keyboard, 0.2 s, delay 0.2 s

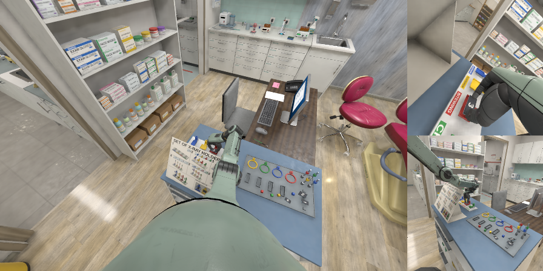R 73 878 602, 0 100 -1, -87 0 49, 19, tips 19 28 149, 21 78 150, 8 54 76, -13 51 67. Base. Camera 943, 0 77 64, 100 0 0

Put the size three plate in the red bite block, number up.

> f6 s1 x15
